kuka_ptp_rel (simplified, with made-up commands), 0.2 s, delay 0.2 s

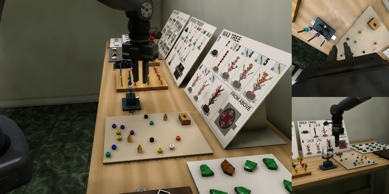R joints 3 40 77 0 63 -26, 556 -22 139, 0 0 -100, 40 -92 0, 24. Torso joints 546. Base. Camera 102 -608 420, 57 70 -43, 77 -63 -1

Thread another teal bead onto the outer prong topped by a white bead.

PTP_REL {A1 3.75, A2 2.38, A3 2.01, A4 -0.01, A5 -4.40, A6 -3.73}
